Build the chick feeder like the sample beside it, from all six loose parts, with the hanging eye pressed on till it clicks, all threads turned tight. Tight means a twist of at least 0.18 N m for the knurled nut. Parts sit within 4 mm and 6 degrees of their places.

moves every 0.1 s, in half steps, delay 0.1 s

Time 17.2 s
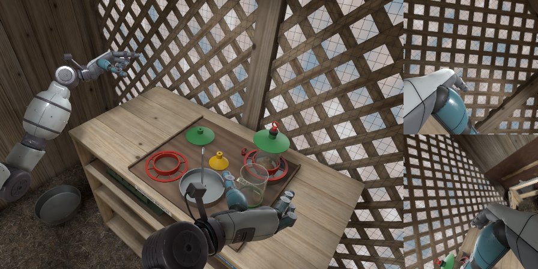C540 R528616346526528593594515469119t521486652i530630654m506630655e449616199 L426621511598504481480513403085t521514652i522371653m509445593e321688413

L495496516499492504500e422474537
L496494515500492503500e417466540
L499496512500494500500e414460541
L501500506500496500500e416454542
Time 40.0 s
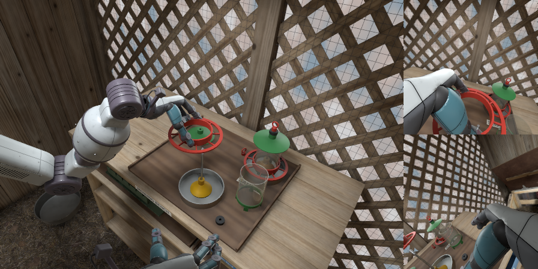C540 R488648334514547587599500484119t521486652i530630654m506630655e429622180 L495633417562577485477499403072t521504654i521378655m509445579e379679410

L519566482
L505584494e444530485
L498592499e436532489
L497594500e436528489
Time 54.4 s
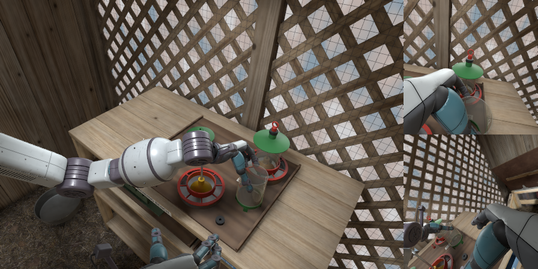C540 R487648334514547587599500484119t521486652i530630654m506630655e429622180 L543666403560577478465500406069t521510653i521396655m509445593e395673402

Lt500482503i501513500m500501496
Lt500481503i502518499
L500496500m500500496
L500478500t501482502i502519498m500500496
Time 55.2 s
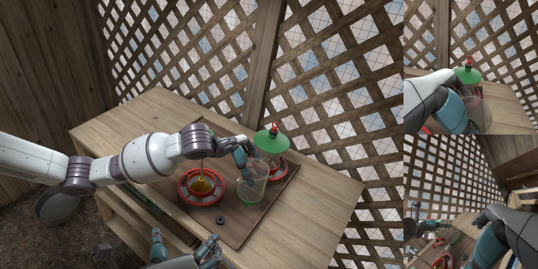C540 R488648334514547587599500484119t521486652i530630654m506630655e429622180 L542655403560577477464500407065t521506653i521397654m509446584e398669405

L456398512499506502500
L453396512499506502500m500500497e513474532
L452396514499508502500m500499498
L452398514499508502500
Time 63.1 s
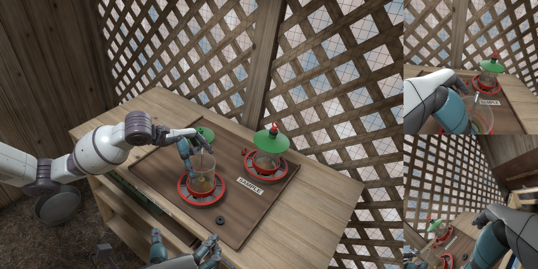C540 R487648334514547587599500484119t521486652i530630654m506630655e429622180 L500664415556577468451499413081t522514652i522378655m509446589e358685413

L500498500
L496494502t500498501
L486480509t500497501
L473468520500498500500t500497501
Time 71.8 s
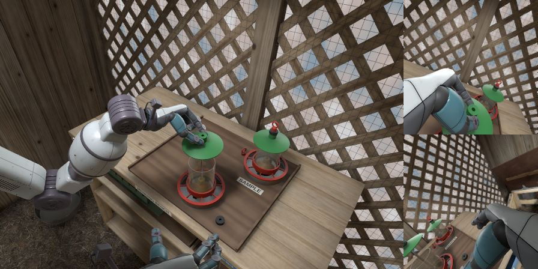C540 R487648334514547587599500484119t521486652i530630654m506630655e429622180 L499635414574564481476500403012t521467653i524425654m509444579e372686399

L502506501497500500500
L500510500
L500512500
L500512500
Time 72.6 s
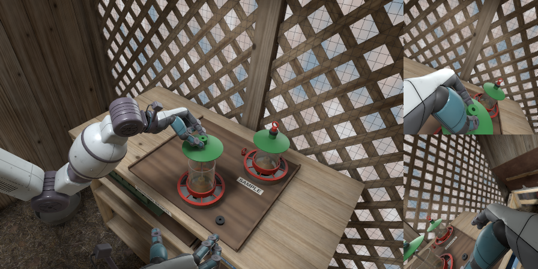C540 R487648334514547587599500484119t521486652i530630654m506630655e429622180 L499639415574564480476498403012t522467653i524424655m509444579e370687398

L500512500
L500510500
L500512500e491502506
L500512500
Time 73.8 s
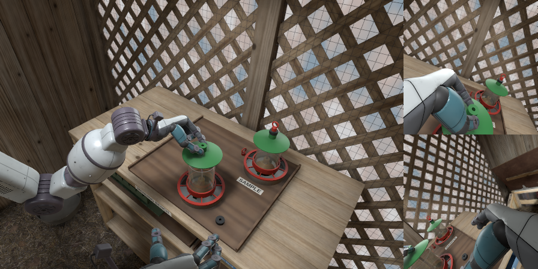C540 R487648334514547587599500484119t521486652i530630654m506630655e429622180 L499646414574564480476498403012t522466653i524424655m509444578e365689397

L498512499
L498512499
L500512500
L501512498
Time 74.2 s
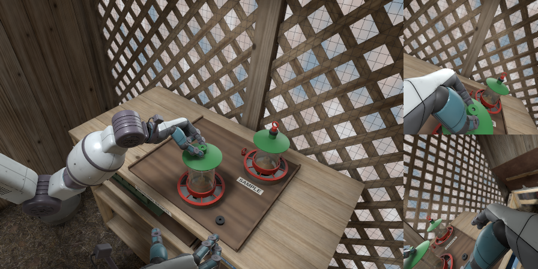C540 R487648334514547587599500484119t521486652i530630654m506630655e429622180 L499649414574564480476498403012t522466653i524424655m509444578e363690397

L501512498
L500512500
L500512500
L498510499
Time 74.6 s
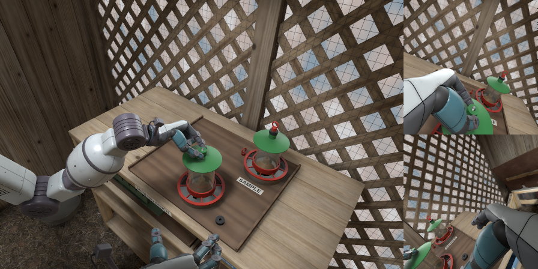C540 R487648334514547587599500484119t521486652i530630654m506630655e429622180 L499652414574564480476498403012t522466653i524424655m509444578e362690396

L498512499
L498512499
L501512498
L501510498
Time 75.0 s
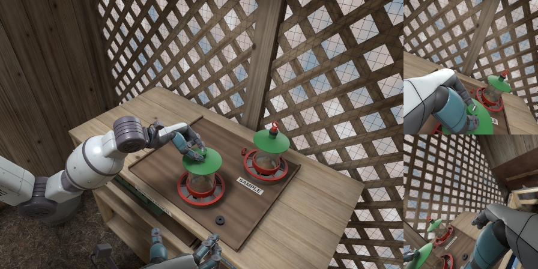C540 R487648334514547587599500484119t521486652i530630654m506630655e429622180 L499654414574564480476498403012t522466653i524424655m509444578e360691395

hold
L498504499
L500500500
hold
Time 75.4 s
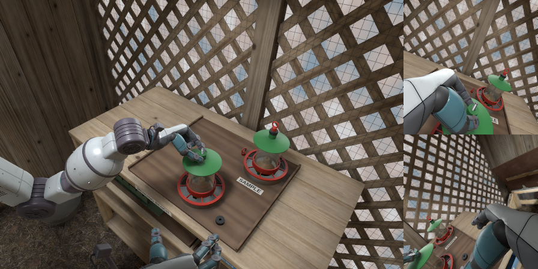C540 R487648334514547587599500484119t521486652i530630654m506630655e429622180 L499655414574564480476498403012t522466653i524424655m509444578e360691395

hold
hold
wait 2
Lt501490498i501510497
Lt500499500i500501500e498496519
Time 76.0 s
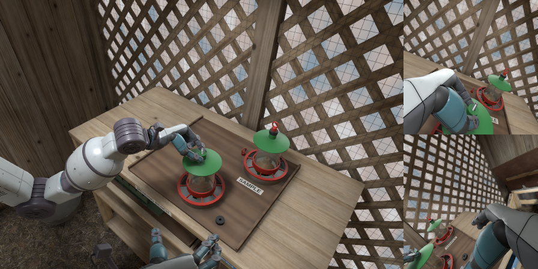C540 R487648334514547587599500484119t521486652i530630654m506630655e429622180 L499655414574564480476498403012t522466653i524424655m509444578e360691395

Lt500501500i500499500
L500500500
Lt500501500i500499500
hold
Lt500504500i499496500
Lt500507500i498489499m500501506
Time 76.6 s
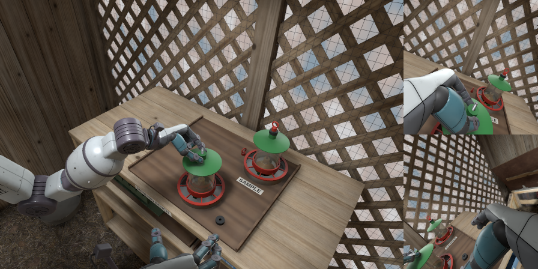C540 R487648334514547587599500484119t521486652i530630654m506630655e429622180 L499655414574564480476498403016t521469653i523421655m509444579e359691397

Lt500509500i498486499m500501505
Lt500510500i499488499m500502509
Lt500506500m499500508
Lt500502500m499500508
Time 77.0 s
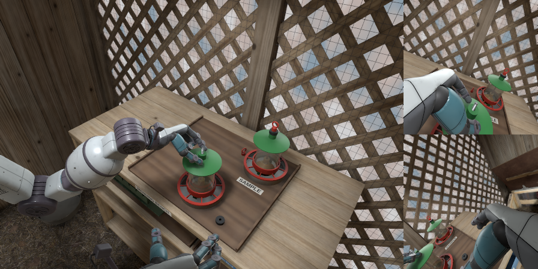C540 R487648334514547587599500484119t521486652i530630654m506630655e429622180 L499655414574564480476498403030t521478653i522408655m509446585e359691397

Lt500499500
Lt500498500
hold
L500498500
L492492501e496496512
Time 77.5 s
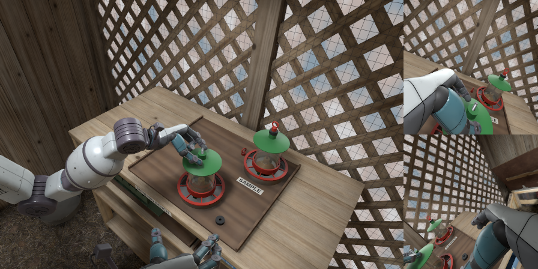C540 R487648334514547587599500484119t521486652i530630654m506630655e429622180 L499655414574564480476498403033t521479653i522405654m508446592e359691397

L475478506500502500500e491496518
L462462507502506504500e491492528
L460446500508514509500e505484544
L473436482513520512500e523474552
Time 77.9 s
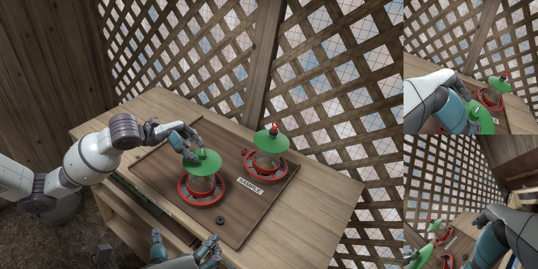C540 R487648334514547587599500484119t521486652i530630654m506630655e429622180 L493650415572566479473499404032t521478653i522405654m508446592e359689403

L491444463515524514500e541470549
L510456447516526515500
L524478438518528516500
L534498438518530516500
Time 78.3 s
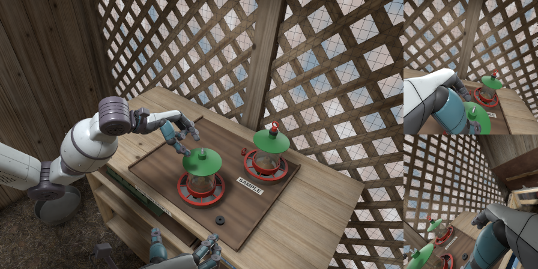C540 R487648334514547587599500484119t521486652i530630654m506630655e429622180 L492639407562575476457506410032t521478653i522405654m508446592e368683411

L538518443517530518500
L537532451515530516500
L537538458516530515500
L535544461516530515500e520480523
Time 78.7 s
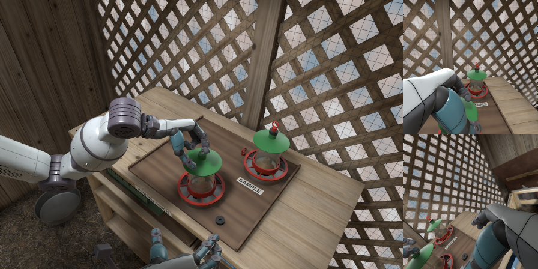C540 R487648334514547587599500484119t521486652i530630654m506630655e429622180 L498642396549583474441510420032t521478653i522405654m508446592e374680413

L534546465518530516500e522478524
L533550470518528516500e520480520
L533552473516528515500
L532554474516530515500
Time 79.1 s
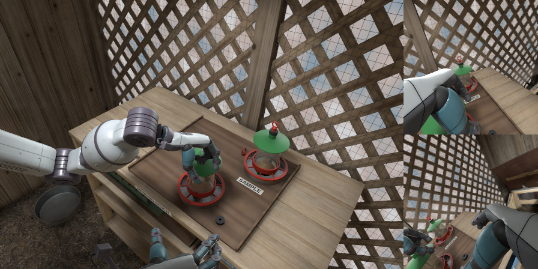C540 R487648334514547587599500484119t521486652i530630654m506630655e429622180 L504652389534591477424512436032t521478653i522405654m508446592e379675418

L531558476516530515500
L531560476516528515500
L531564476516528515500
L528568479518528516500
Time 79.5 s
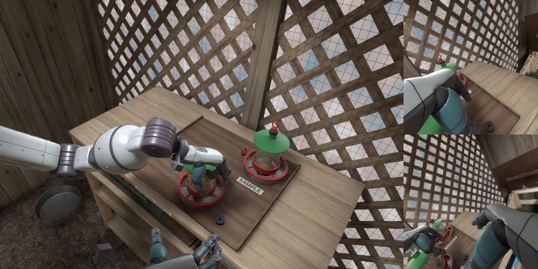C540 R487648334514547587599500484119t521486652i530630654m506630655e429622180 L511666383517597485410509456032t521478653i522405654m508446592e385671420

L526572482516528515500
L521574486515526514500
L516574489513524512500
L510570493510520510500
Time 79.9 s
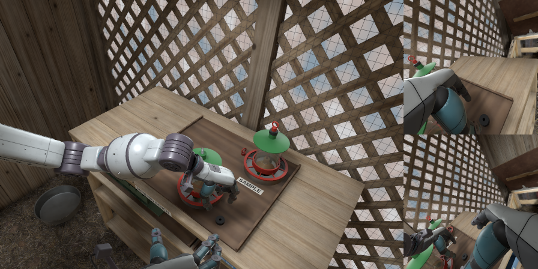C540 R487648334514547587599500484119t521486652i530630654m506630655e429622180 L515679380505600494404503473032t521478653i522405654m508446592e388669420

L505560496508512506500e498500503
L501544498503506502500
hold
L497506500
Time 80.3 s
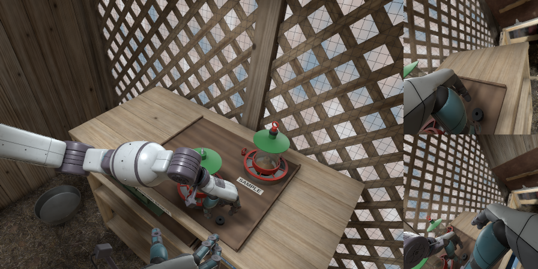C540 R487648334514547587599500484119t521486652i530630654m506630655e429622180 L516691380499600500401499483032t521478653i522405654m508446592e388668420

hold
hold
L502502501
L503506500501500498500
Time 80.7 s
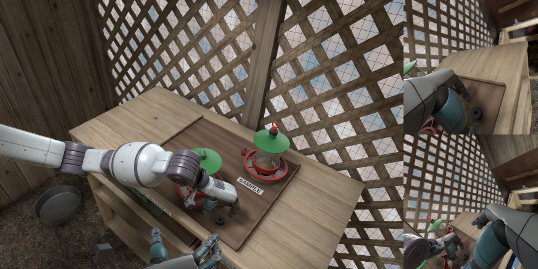C540 R487648334514547587599500484119t521486652i530630654m506630655e429622180 L516692380500600499401499483032t521478653i522405654m508446592e388669420

L503510500
L503512500
L503510500
L500508500
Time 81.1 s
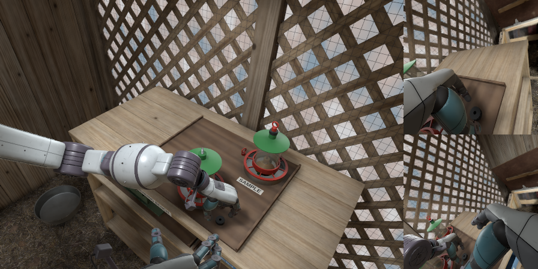C540 R487648334514547587599500484119t521486652i530630654m506630655e429622180 L517693380500600500401500483032t521478653i522405654m508446592e387669420

L500508500
L500510500
L500510500
L500510500
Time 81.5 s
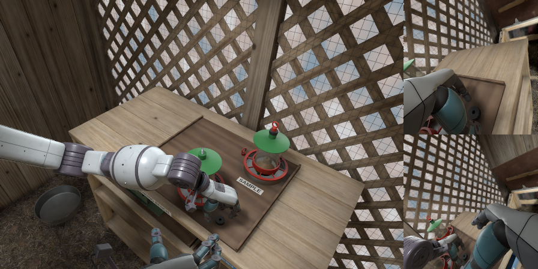C540 R487648334514547587599500484119t521486652i530630654m506630655e429622180 L517695380500600500401500483032t521478653i522405654m508446592e387670419

L500508500
L500508500
L500510500
L500510500
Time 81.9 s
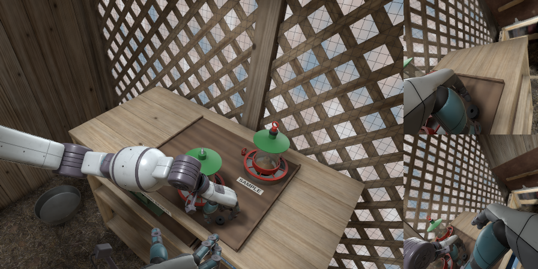C540 R487648334514547587599500484119t521486652i530630654m506630655e429622180 L517697380500600500401500483032t521478653i522405654m508446592e386670419

L500500500
hold
Li499501501
hold
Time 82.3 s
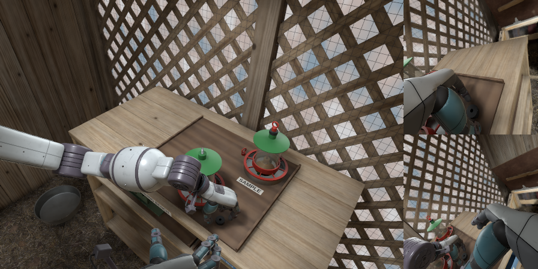C540 R487648334514547587599500484119t521486652i530630654m506630655e429622180 L517697379500600500401500483032t521478653i522405654m508446592e386670419

hold
hold
Lt500498500i500504500
Lt500495500i501508500
Lt500495500
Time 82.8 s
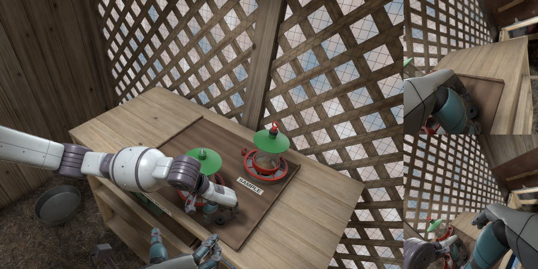C540 R487648334514547587599500484119t521486652i530630654m506630655e429622180 L517697379501600500401501483031t521478653i521407655m508446592e386670419

Lt500495500i501508500
Lt500496500i501508500
Lt500496500i501508500
Lt500496500i501509500
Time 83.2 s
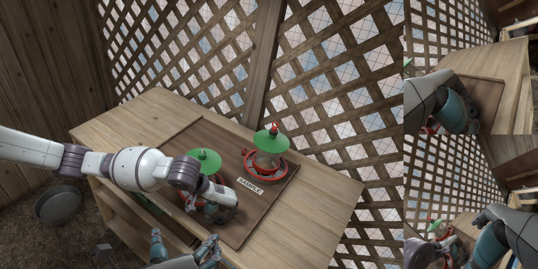C540 R487648334514547587599500484119t521486652i530630654m506630655e429622180 L517697380501600500401501483022t521472653i522414656m508446592e386670419

Lt500495500i501509499
Lt500495500i501509499
Lt500499500i501505499
Lt500495499i501507498m500500499
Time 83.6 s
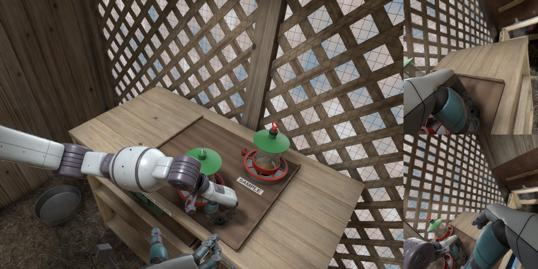C540 R487648334514547587599500484119t521486652i530630654m506630655e429622180 L517697380501600500401501483015t521469654i523421656m508446592e386670419

Lt501491498i502510497m501500496
L500500500t501489497i501511497
L500484500m500500496
R500502503 L500462500m500500496
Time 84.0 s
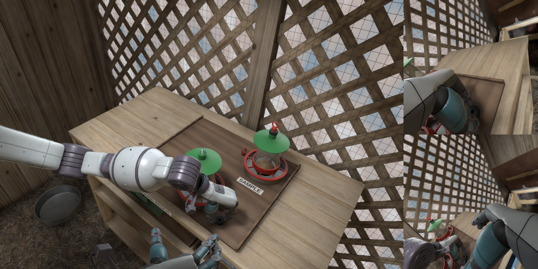C540 R487648334514547587599500484119t521486652i530630654m506630655e429622180 L517697380500600500401500483014t521468653i523423655m509446589e387670419

R504508521 L499434504m500500496
R506518542503500500500 L497418508502500501500
R509530567506500499500 L495408516t502490498m500500496
R513536582506500499500e532558574 L496402522
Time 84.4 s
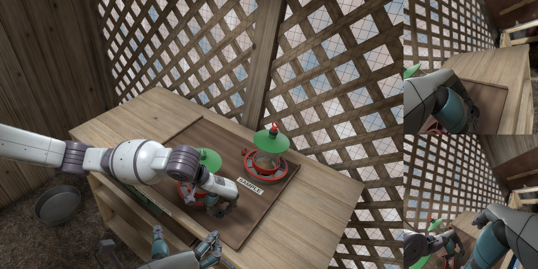C540 R488650340514546588599500484119t521486652i530630654m506630655e432629187 L516683381500600500401500483014t521469653i523423655m509446585e391666421

R516540592506500499500e533560585 L494400528m500500496
R516540595508500499500e527562588 L493398530
R513544595508500499500e519568592 L490400530499498502500m500499497
R513542595510502497500e513568592 L487400533
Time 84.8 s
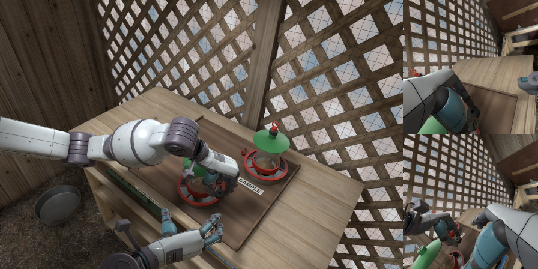C540 R492658359514541590599500485119t521486652i530630654m506630655e438641204 L515662386500600500401500483014t521469653i523423655m509446580e396659426

R515542596510502497500e506564595 L485404536502498501500
R515542596508502499500e503560595 L482408544
R514542598508500499500e499556594 L474414551
R513544595508500499500e496554595 L467428560
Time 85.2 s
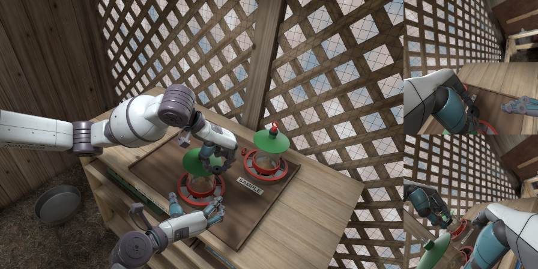C540 R495666379515535592599500484119t521486652i530630654m506630654e440653224 L511643394500600501402501482014t521469653i523423655m509445579e399651432

R513538595508502499500e495546596 L464448568
R514536591506502499500e496538595 L463470569
R512530584e488536589 L464500561499498502500
R513526572e476542582 L472520547
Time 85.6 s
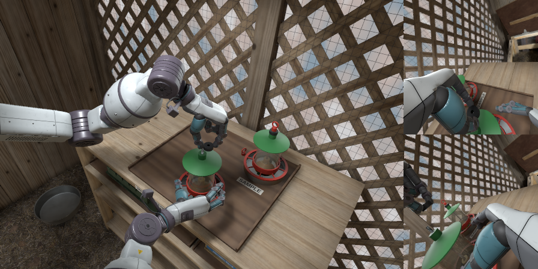C540 R497673396514531594599500485119t521486652i530630654m506630655e439659238 L505633406500600501402500482014t521469653i523423655m509445579e395648439

R510520560 L485534526
R506518545 L494536511t503490498m500499500
R506508525 L499524502
hold
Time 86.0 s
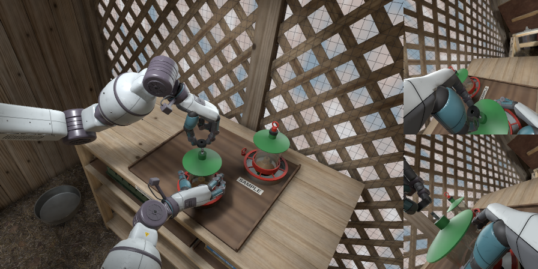C540 R499678410515531594599500485119t521486652i530630654m506630655e436666254 L501640413500600500402500481014t521469653i523423655m509444579e387651442

hold
hold
Rt500502501i500499501m500498500 Lt502488498
R501500498t500505501i500495501m500495500 L505502504i502511497
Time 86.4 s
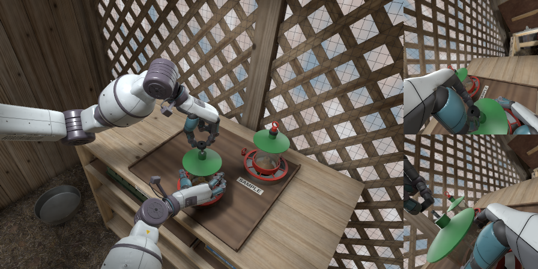C540 R500678410515531594599500484119t521486652i530630654m506630654e436666254 L501640413500600500402500481015t522469653i523423655m509444579e387651442

Rt500504501m500495500 L506504505t502487498i502512497
Rt500505501i500496500m500495500 L506506502t502487497
Rt500506500i500501499m500495500 L503510500
R500498500i500504498m500495500 L500512500
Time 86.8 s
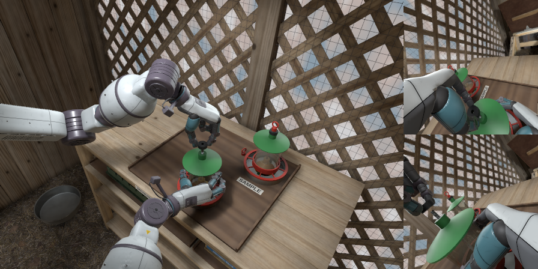C540 R500678410515531594599500484109t522492653i530619657m506624654e436666254 L502641413500600500402500481014t522468653i524423655m509444579e387651442

Rt500504500i500509498m500495500 L499512502
Rt500505500m500495500 L500510500
Rt500506500m500495500 L500512500
Rm500495500 L500512500
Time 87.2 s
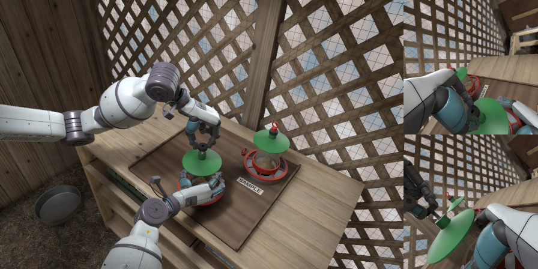C540 R500678410515531594599500484102t522498653i529623656m506619654e436666254 L502643414500600500402500481014t522468653i524423655m509444579e386652442

Rt500499500i500503499m500495500 L500512500
Rm500495500 L500512500
Rm500495500 L500514500
Rt500504500i500501499m500499500 L500512500
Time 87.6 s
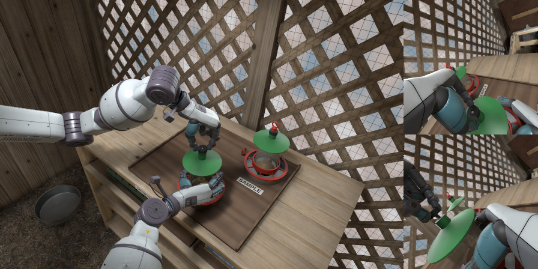C540 R500678410515531594599500484099t522499653i530625655m506613654e436666254 L502646414500600500402500481014t522468653i524423655m509444579e385653442

R500500500t500509501i500498501m500499500 L500510500
Rt500513501i500496501m500498500 L500506500
Rt500512501i500497501m500496500 L500500500
Rm500494500
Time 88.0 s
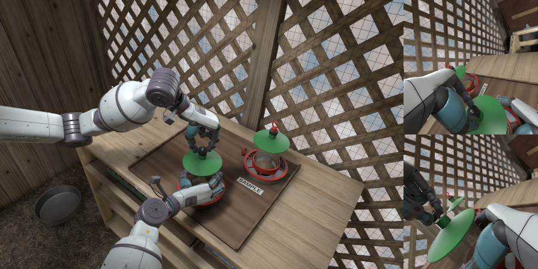C540 R500678410515531594599500484093t522504654i529621656m506614655e436666254 L502647414500600500402500481014t522468653i524423655m509444579e384654442

hold
hold
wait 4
R500504500
R500506500
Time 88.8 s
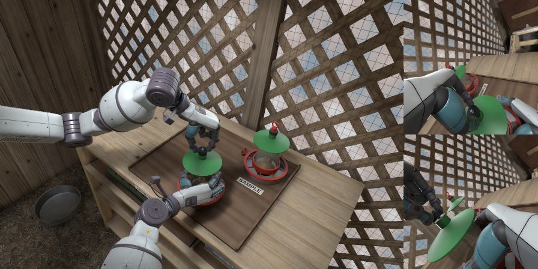C540 R500678410515531594599500484092t522504654i529620656m506613655e436666254 L502647414500600500402500481014t522468653i524423655m509444579e384654442

R501508498t499509500
R503510500
hold
Rt497510500
